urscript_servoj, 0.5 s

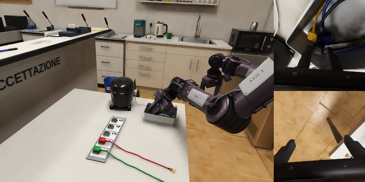R joints 18 -7 -23 81 4 -100 20, 512 -40 104, 0 0 -100, 0 100 0, 110. L joints 20 18 -35 72 21 -70 97, 599 271 40, 39 40 -83, -92 16 -36, 32. Torso joints 846. Camera -52 745 537, 78 -45 -43, -48 -88 5
servoj([0.3144, -0.1214, -0.4015, 1.4161, 0.0752, -1.7512, 0.3445]) # right
rq_move(0) # right
servoj([0.3512, 0.3198, -0.6173, 1.2580, 0.3694, -1.2178, 1.6923]) # left
rq_move(181) # left
set_torso([0.846])

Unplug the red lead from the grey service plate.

servoj([0.3359, 0.3528, -0.5808, 1.3509, 0.3401, -1.2869, 1.6415]) # left
